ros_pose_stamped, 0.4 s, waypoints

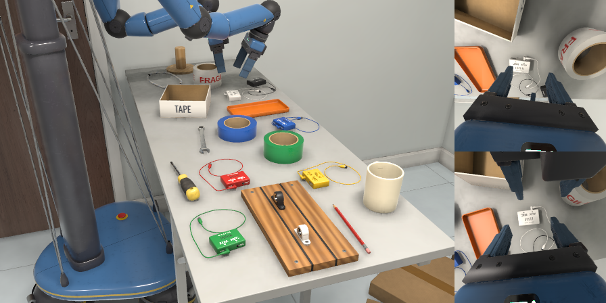R 523 -89 108, -37 23 -90, 35 93 9, 80. L 469 -33 116, 15 -6 -99, 44 90 1, 68. Base. Camera -376 -1390 625, 48 74 -48, 84 -55 -1
right_pose: {position: {x: 0.5228, y: -0.0885, z: 0.1081}, orientation: {x: -0.163, y: -0.961, z: -0.082, w: 0.208}}
right_gripper: {position: 0.0802}
left_pose: {position: {x: 0.4691, y: -0.0333, z: 0.1161}, orientation: {x: 0.223, y: 0.971, z: -0.013, w: 0.081}}
left_gripper: {position: 0.0683}
base: {forward: 0.0000, left: 0.0000, turn_left: 0.000}

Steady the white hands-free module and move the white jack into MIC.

right_pose: {position: {x: 0.5099, y: -0.0845, z: 0.0477}, orientation: {x: -0.195, y: -0.946, z: -0.052, w: 0.253}}
left_pose: {position: {x: 0.4659, y: -0.0433, z: 0.0418}, orientation: {x: 0.204, y: 0.975, z: -0.017, w: 0.083}}
